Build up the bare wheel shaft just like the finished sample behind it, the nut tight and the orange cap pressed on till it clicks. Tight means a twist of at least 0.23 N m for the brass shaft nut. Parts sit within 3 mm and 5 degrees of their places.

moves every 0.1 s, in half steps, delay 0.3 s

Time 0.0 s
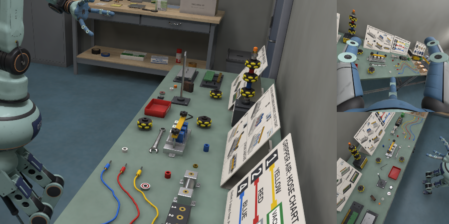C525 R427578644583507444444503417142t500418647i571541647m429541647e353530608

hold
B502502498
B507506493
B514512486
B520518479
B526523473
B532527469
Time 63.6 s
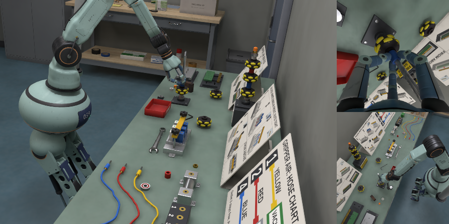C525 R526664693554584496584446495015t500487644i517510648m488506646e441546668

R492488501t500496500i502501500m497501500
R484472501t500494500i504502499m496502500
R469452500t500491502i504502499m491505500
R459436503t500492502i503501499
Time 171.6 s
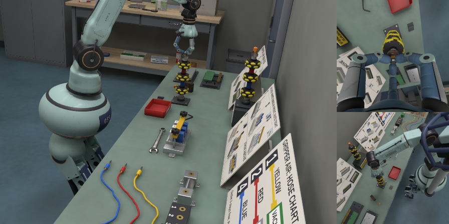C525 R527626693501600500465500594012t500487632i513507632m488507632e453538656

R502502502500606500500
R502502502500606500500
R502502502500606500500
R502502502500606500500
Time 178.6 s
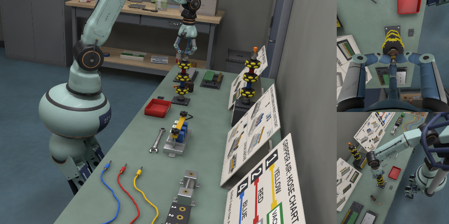C525 R527626693501600500438500579012t500487632i513507633m488507632e453538656

R502502500500606500500
R502502500500606500500
R502502502500606500500
R502502502500604500500
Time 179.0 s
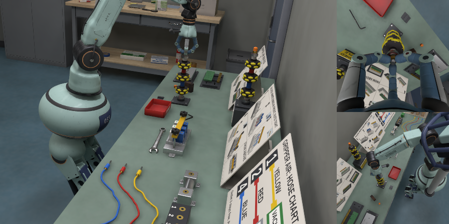C525 R527626693500600500514500599012t500486632i513506633m488506632e453538656

R502502500500606500500
R502502500500606500500
R502502502500606500500
R502502502500604502500
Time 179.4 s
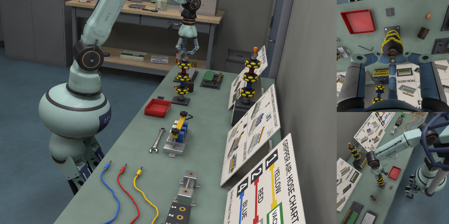C525 R527626693500600500581499558012t500486632i512506633m488506632e453538656

R502502500500606502500
R502502500498606500500
R502502500498606500500
R502502500500606500500
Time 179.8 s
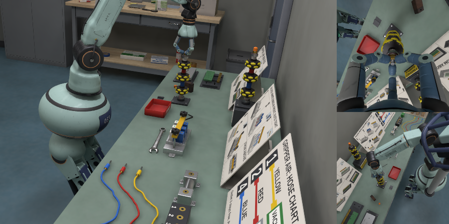C525 R527626693500600500598500481011t500486632i512506632m488506632e454538656

R502502500500606500500
R502502500500606500500
R502502502498606500500
R502502500498606500500
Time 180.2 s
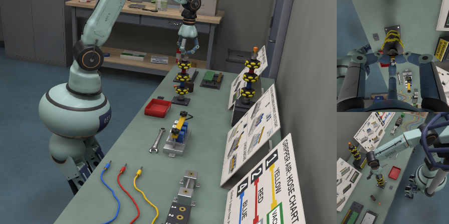C525 R527626693500600500555500416011t500486632i512506632m487506632e454538656

R502502500500606500500t500504498m506498497
R502502500500604500500i495496496m507497497
R502502500498598500500
R502502500498562500500t500505497i493495495m508496495
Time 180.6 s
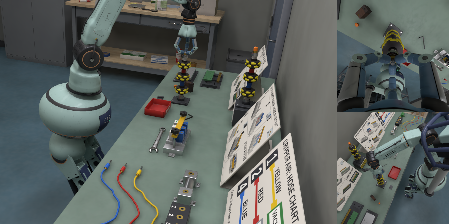C525 R527626693500600500477500403011t500486632i512507632m487506632e454538656

hold
Rt500506497i492494494m510495494
R502502500500500500500t500507496i491494493
Ri490493493m511495493
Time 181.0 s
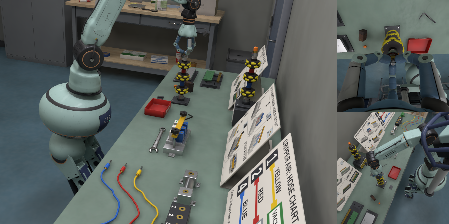C525 R527626693500600500428500430011t500487632i512507632m487507632e454538656

Rt500508495i490493492m512494492
Rt500506496i492494494m509495494
Rt500502499i497498498m503498498
R502500500500492500500t500499500i501501500m499500500
R502500500500454500500t500496500i503502500m497502500
R500500500500414500500t500494500i505503500m495503500
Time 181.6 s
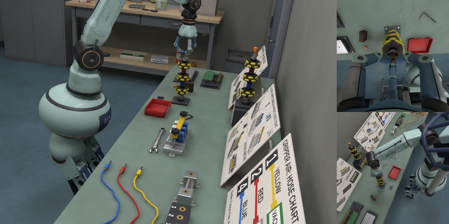C525 R527626693500600500428500431011t500487632i512507633m487507632e454538656

R500500500502398500500t500494500i505503500m495504500
R500500500502394500500m497502500
R500500500500394500500i502500500m499501500
R500500500500394500500i501500500
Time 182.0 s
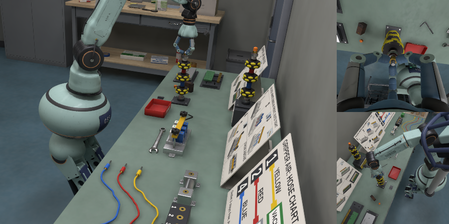C525 R527626693500600500455500411018t500483632i514509632m485508632e454538656

R500500500502394500500t500500501m501500500
R500500500502394500500
R500500500500394500500
R500500500500394500500
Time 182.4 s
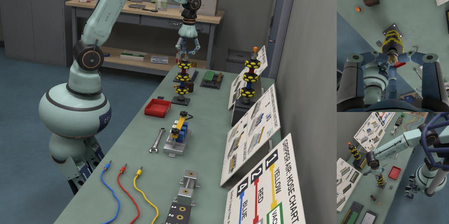C525 R527626693500600500533500406025t500480632i517510632m482510632e454538656

R500500500500396500500
R500500500500394500500
R500500500502394500500
R500500500502396500500
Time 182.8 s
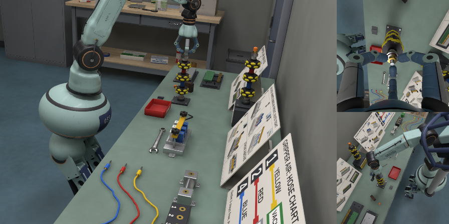C525 R527626693500600500591500458024t500480633i518510632m483510632e454538656

R500500500500394500500
R500500500500396500500
R500500500500394500500
R500500500500394500500
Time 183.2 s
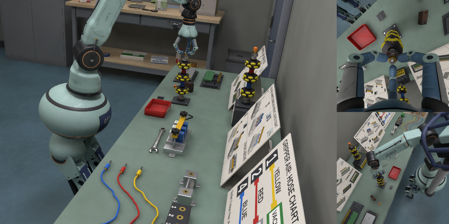C525 R527626693500600500593500537024t500480633i518510633m483510632e453538656

R500500500500394500500
R500500500500394500500
R500500500500394500500
R500500500500394500500
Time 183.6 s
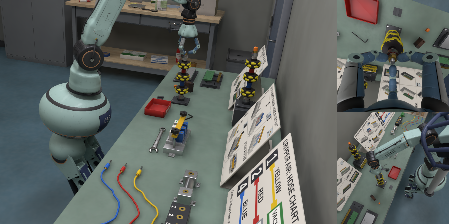C525 R527626693500600500539500592024t500480633i518510633m483510632e453538656

R500500500500394500500
R500500500500396500500
R500500500500396500500
R500500500502402500500
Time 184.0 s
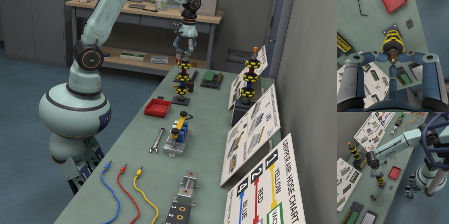C525 R527626693500600500459500591024t500480633i518510633m483510632e454538656

R500500502502438500500
hold
R500500500
hold
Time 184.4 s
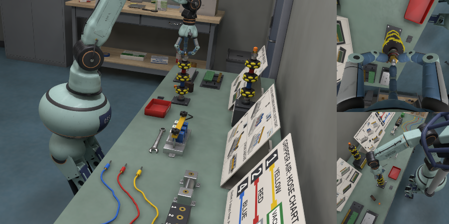C525 R527626693500600500407500537024t500480633i518510633m483510632e454538656

Rt500505500i496498500m504497500
R500502500
Rt500505500i496497500m504497500
R500502500t500504500i496497500m504498500
Rt500504500i500499500m504498500
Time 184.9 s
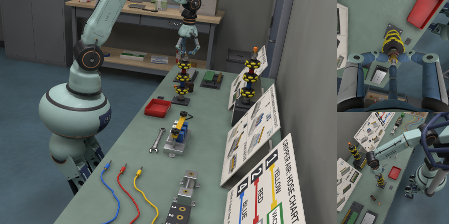C525 R527626694500600500404500528022t500481633i517510633m483510632e454538656

Rt500499500m504498500
R500502500500506500500t500503497i494497496m505498496
R500502500498544500500t500504497i493496496m505497496
R500502498498586500500
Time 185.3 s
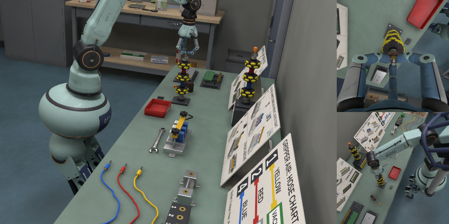C525 R527626694500600500404500528013t500487633i514508633m488507633e454538656

R500502500500604500500i494497497
R500502500500606500500
R500502500500606500500
R500502500500606500500
